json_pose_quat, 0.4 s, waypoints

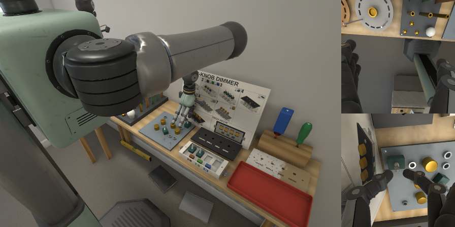R 527 -74 66, -8 0 -100, -100 -1 8, 15, tips 0 -18 145, 23 103 129, 0 16 146, -23 98 133. L 389 388 349, 0 0 -100, 0 -100 0, 126, tips 0 76 145, 23 -74 147, 0 -74 147, -23 -74 147. Base. Camera -64 -496 654, 58 54 -61, 64 -77 -6
{"right": {"position": [0.527, -0.074, 0.066], "rotation": [0.030, 0.709, -0.704, -0.028], "gripper": 0.015, "thumb": [0.000, -0.018, 0.145], "index": [0.023, 0.103, 0.129], "middle": [0.000, 0.016, 0.146], "ring": [-0.023, 0.098, 0.133]}, "left": {"position": [0.389, 0.388, 0.349], "rotation": [0.001, 1.000, 0.000, -0.001], "gripper": 0.126, "thumb": [0.000, 0.076, 0.145], "index": [0.023, -0.074, 0.147], "middle": [0.000, -0.074, 0.147], "ring": [-0.023, -0.074, 0.147]}, "base": [0.000, 0.000, 0.000]}

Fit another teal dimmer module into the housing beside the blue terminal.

{"right": {"position": [0.528, -0.075, 0.053], "rotation": [0.031, 0.709, -0.704, -0.028], "thumb": [0.000, -0.017, 0.145], "middle": [0.000, 0.016, 0.147], "ring": [-0.023, 0.102, 0.129]}, "left": {"rotation": [0.000, 1.000, 0.000, -0.001]}}
